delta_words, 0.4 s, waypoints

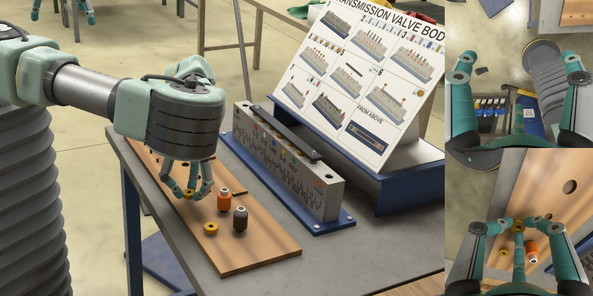R -44 598 922, 0 100 0, 95 0 33, 22, tips 0 -20 146, 16 9 146, -16 10 146. L -369 364 1354, 0 100 0, 79 0 -61, 142, tips 0 82 147, 71 -41 147, -71 -41 147. Base. Camera 644, 2 48 88, 100 -4 0

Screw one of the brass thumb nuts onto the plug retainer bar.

R right 70 up 71 away 122 close 14t500509496i488494494m511493494 L away 1 tipaway 0
